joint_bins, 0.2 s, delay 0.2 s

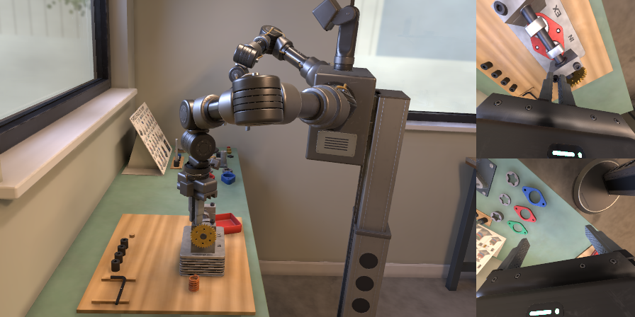R joints 120 32 -113 124 -71 17 -67, 445 -219 1146, 0 0 -100, -92 39 0, 110. L joints 117 68 -130 120 -72 1 -162, 394 456 1036, 0 0 -100, -85 53 0, 12. Torso joints 850. Base. Camera 88 1431 1533, 19 -93 -30, -97 -22 6

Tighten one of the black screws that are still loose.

128 128 128 128 128 128 128 255 129 128 127 128 128 128 220 62 128 128 128 128
